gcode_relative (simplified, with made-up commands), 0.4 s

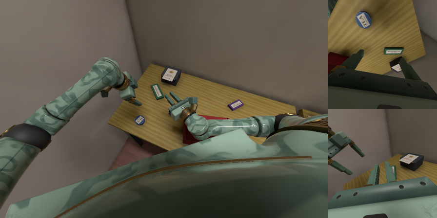R 407 -140 987, 96 27 -11, 27 -96 1, 18. L 475 9 969, 18 -32 -93, 98 -4 20, 101. Base. Camera 110 -19 1417, 47 -15 -87, -30 -95 0

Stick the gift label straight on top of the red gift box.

T1 G91 G1 X16.3 Y-4.1 Z-8.8 A-6.4 B2.5 C-0.4 S17.8
